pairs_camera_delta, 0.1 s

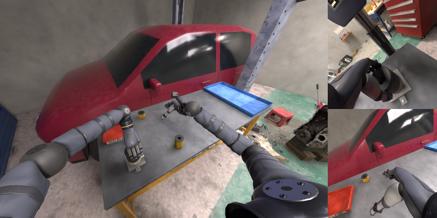R 6 16 686, -70 46 54, 20 -60 77, 96, tips 15 -12 123, 21 106 124, 4 106 125, -13 107 122, -28 104 102. L -177 231 601, -1 79 61, -44 -55 71, 76, tips 15 -2 124, 21 -92 125, 4 -93 125, -12 -93 122, -28 -97 106. Base. Camera 656, 0 -79 -62

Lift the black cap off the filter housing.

R: position x=+0 y=+0 z=+0 thumb thumb_x=+0 thumb_y=+0 thumb_z=+0 | L: position x=+0 y=+0 z=+0 rotation rx=+0.1 ry=+0.0 rz=+0.0 grip=-6 thumb thumb_x=+0 thumb_y=-5 thumb_z=+0 index index_x=+0 index_y=+0 index_z=+0 middle middle_x=+0 middle_y=+5 middle_z=+0 ring ring_x=+0 ring_y=+5 ring_z=+0 little little_x=+1 little_y=+2 little_z=+1 | base forward=+0 left=+0 turn_left=+0.0
